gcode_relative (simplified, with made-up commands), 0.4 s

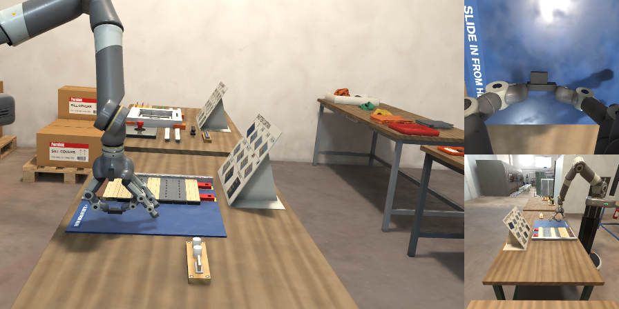R 189 -393 32, 15 1 -99, 39 -92 4, 33, tips 0 -30 158, 30 114 166, 0 27 160, -30 114 166. Base. Camera -1004 -1051 541, 94 26 -23, 28 -96 9

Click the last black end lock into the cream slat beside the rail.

G91 G1 X41.9 Y34.5 Z38.6 A-0.2 B-0.1 C0.0 S29.6
